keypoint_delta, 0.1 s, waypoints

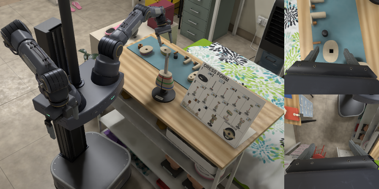R -268 886 775, 0 100 0, 56 0 83, 110. L 203 1225 1867, 26 86 -43, -86 1 -50, 80. Base. Camera 1320, 2 68 73, 100 -3 0

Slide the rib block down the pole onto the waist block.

R500501499 L498502500507501501502500510 B500500499
